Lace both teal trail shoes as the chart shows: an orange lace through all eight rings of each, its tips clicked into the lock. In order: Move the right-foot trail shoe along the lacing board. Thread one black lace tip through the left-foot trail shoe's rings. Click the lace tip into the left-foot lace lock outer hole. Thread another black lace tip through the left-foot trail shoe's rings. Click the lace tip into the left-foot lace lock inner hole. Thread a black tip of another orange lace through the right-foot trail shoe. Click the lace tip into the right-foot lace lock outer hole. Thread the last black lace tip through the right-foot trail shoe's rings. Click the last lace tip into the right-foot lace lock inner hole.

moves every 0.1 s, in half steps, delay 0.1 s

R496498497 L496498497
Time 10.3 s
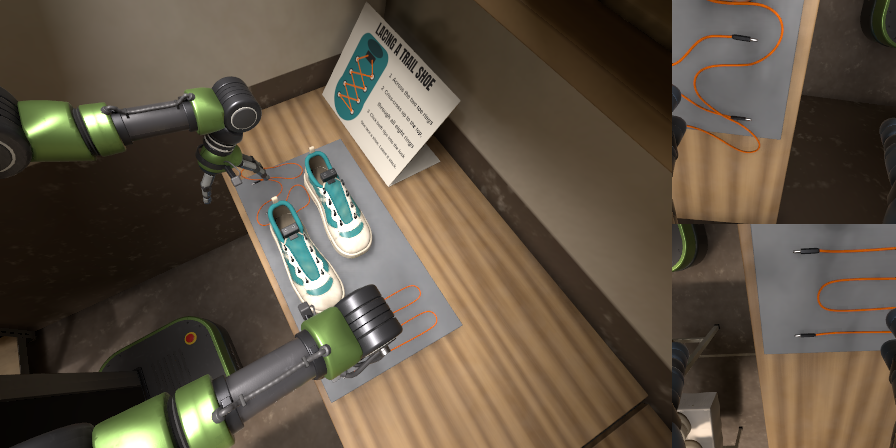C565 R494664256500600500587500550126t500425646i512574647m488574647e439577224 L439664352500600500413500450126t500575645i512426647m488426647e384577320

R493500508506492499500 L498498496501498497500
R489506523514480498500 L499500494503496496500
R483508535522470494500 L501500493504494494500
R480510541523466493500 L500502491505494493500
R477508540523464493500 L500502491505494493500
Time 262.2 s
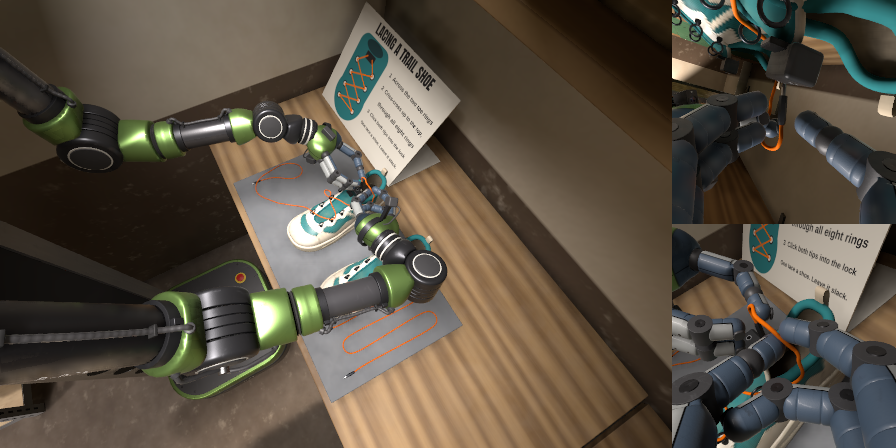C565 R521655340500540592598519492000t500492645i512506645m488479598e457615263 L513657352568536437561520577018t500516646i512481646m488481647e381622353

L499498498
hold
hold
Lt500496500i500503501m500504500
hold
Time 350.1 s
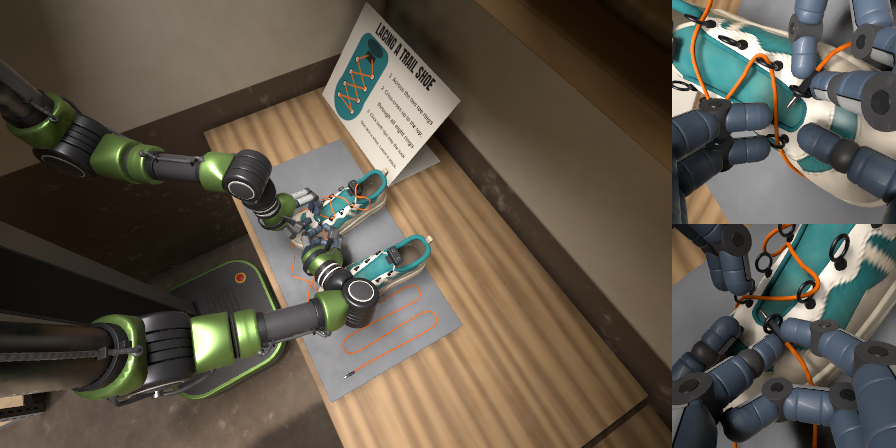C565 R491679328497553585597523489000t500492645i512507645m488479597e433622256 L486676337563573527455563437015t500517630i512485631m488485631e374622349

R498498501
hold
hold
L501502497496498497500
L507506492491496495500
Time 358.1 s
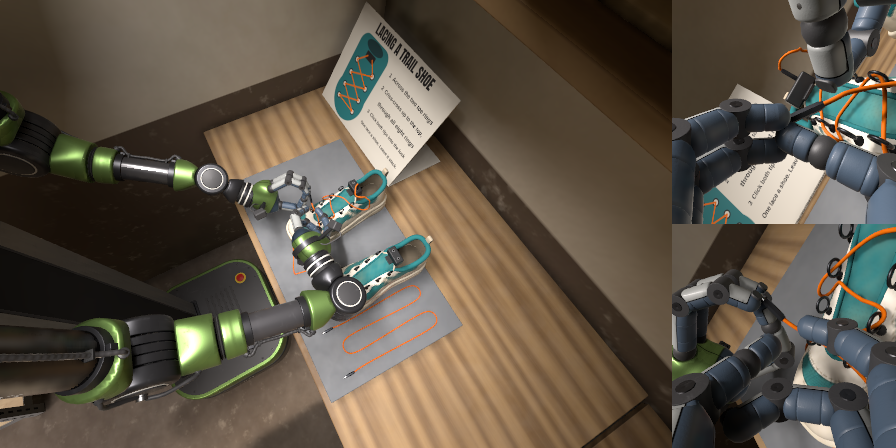C565 R484667335490542590578560481000t500490645i512517647m488479597e428622255 L485665348598482505518590461000t500504629i512495631m488496631e350620349

hold
L497498499
R498498505
R495498518503498501500
R495498527503496501500
R494500529
R496504524502496499500
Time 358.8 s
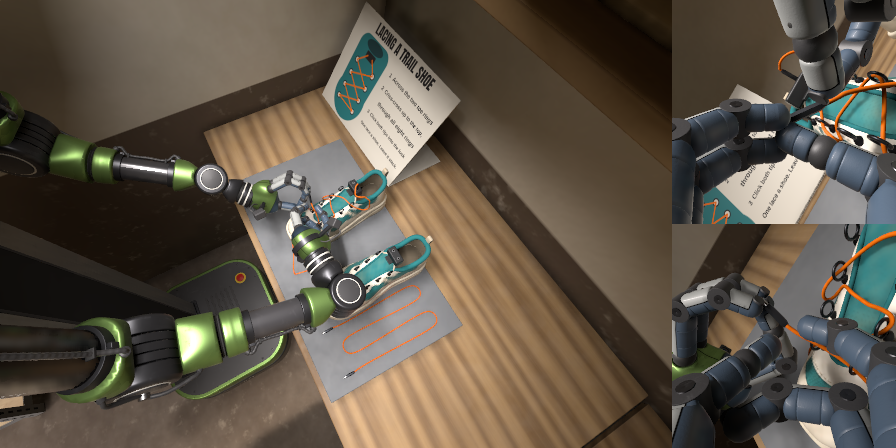C565 R484667338489541591578560482000t500490645i512517647m488479597e429622256 L485665348598482504518590461000t500504629i512495631m488496631e349620349

R499506516
R500506509
hold
hold
hold
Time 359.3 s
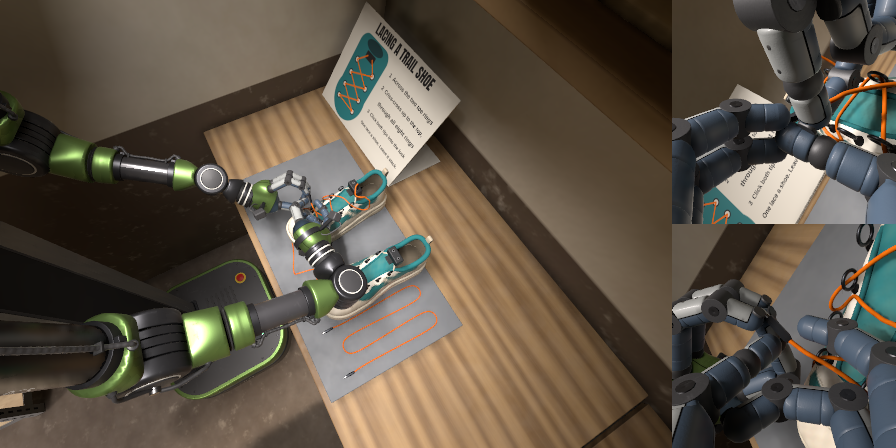C565 R484668341488540591578560484000t500490645i512517647m488479597e431622257 L485665348598482504518590461000t500504629i512495631m488496631e349620349

Rt500503500i500497501
Ri500495500
Ri500495499
Ri500494498
Ri500494498
Ri500495499
Ri500495499
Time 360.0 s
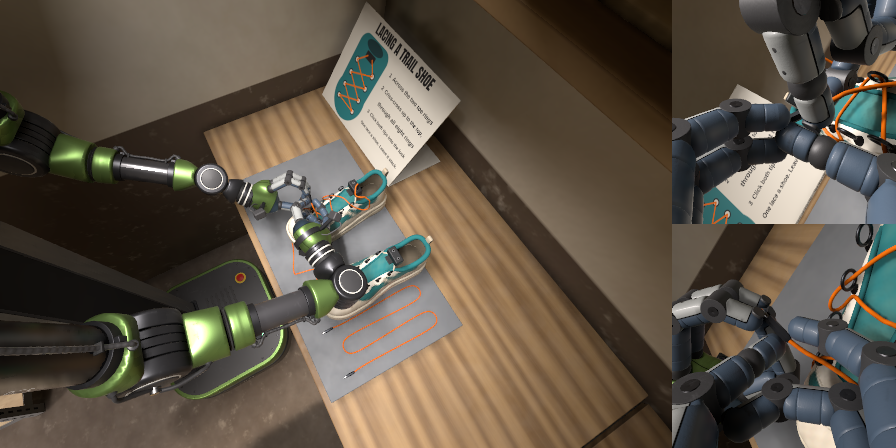C565 R484668341488540591578560484000t500492645i512510646m488479597e431622257 L485665348598482504518590461000t500504629i512495631m488496631e349620349

Rt500500499i500495499
Ri500494498
Ri500494498
Rt500501498i500494497
Rt500502498i500494497
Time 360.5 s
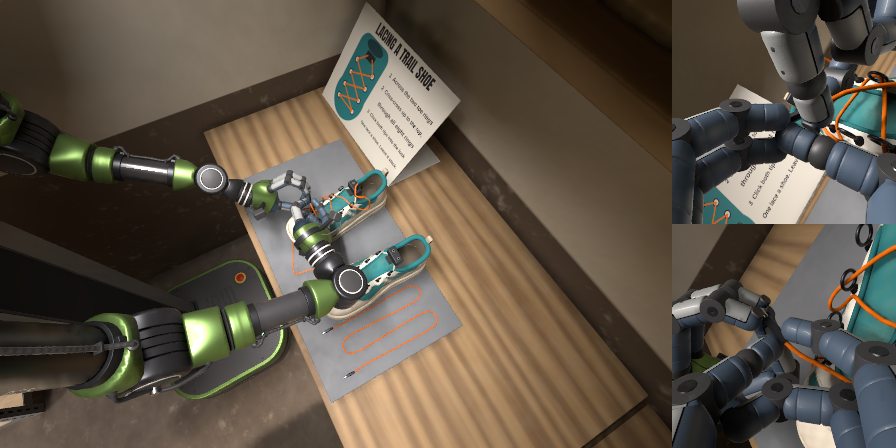C565 R484668341488540591578560484000t500491645i512507645m488479597e431622257 L485665348598482504518590461000t500504629i512495631m488496631e349620349

Rt500504499i500494497
Lt500501500
Lt500503500i500499499m500498499
Lt500509501i500494500m500493500
Lt500512501i500491500m500490500
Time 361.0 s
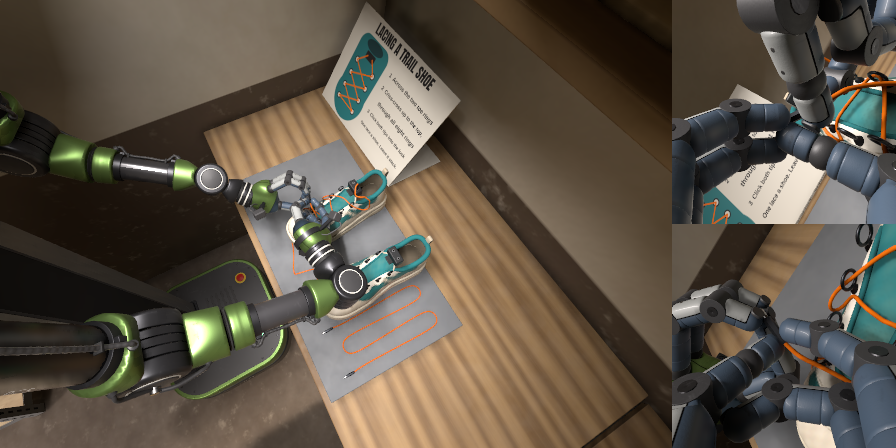C565 R484668341488540591578560484000t500492645i512506645m488479597e431622257 L485665348598482504518590461000t500504629i512495631m488496630e349620349

Rt500501500i500497499 Li500491500m500491501
Rt500502500i500496499 Lt500508500m500494500
hold
Rt500504499 Lt500501500i500499500
Rt500505498i500494498 Lt500499500
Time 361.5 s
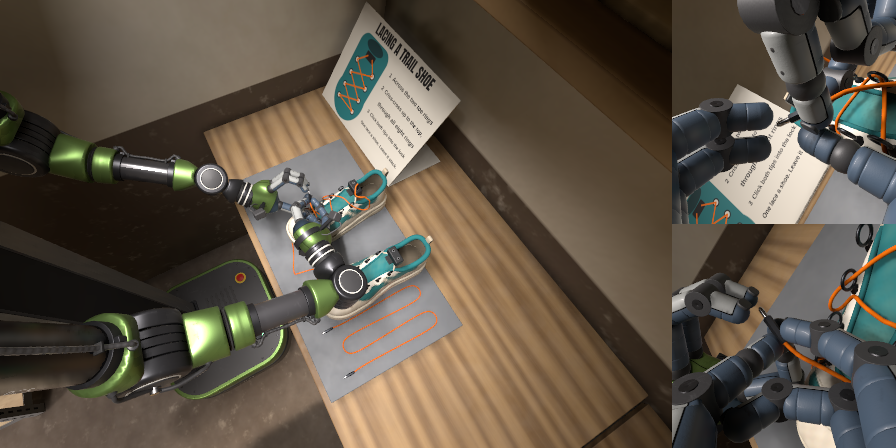C565 R484668341488540591578560484000t500491646i512506645m488479597e431622257 L485665348598482504518590461016t500518629i512485631m488485630e349620349

Rt500506497i500494497
Lt500499500
hold
hold
Rt500499500i500496498 L491498500
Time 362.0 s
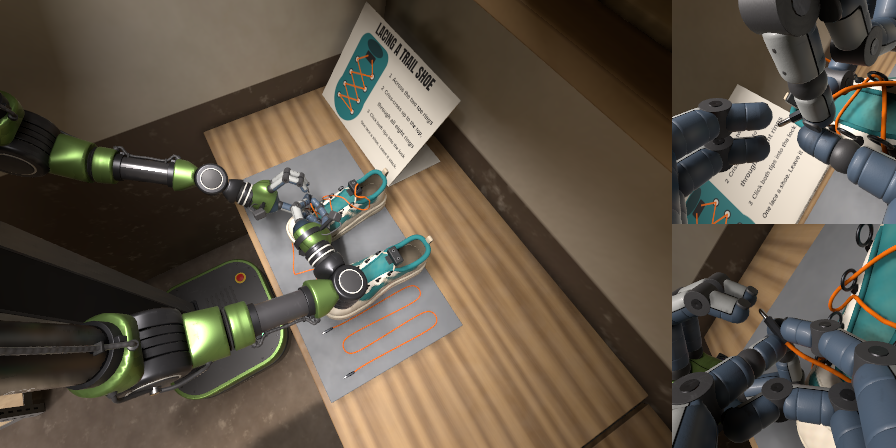C565 R484668341488540591578560484000t500493645i512507645m488479597e431622257 L485665348598482504518590461015t500517629i512485631m488485630e349620349

Ri500494498 L484498503
Rt500499500i500494497 L478498504
Rt500501500i500494497 L477496507
Rt500503499i500494497 L478496509
Rt500506499 L478494510
